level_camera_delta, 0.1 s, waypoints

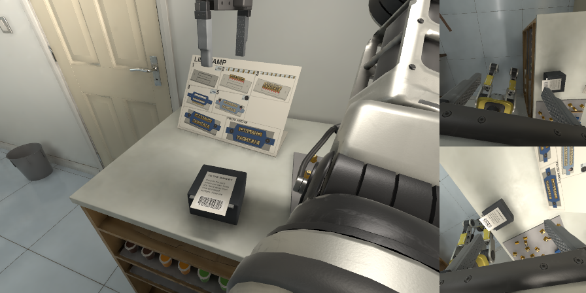R 11 76 429, 0 100 0, 58 0 82, 110. L -270 1 156, 0 100 0, 58 0 82, 110. Base. Head -55 35. Camera 1278, 0 58 82, 100 0 0

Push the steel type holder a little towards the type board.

R500500500 L500500500 B500500404 E501500
